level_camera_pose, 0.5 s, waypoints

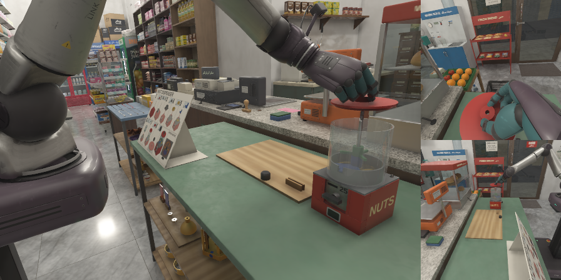R 321 97 537, 64 72 25, 35 1 -94, 14, tips 16 27 124, 16 66 125, 7 45 62, -10 43 56, -22 42 51. Base. Camera 391, -2 31 95, 100 7 0
R580524384564572525535501406014t500500500i500500500m500500500r500500500l500500500 B500500500

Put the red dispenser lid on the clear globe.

R581525383565572525535501406000t504521494i502479492m500500501
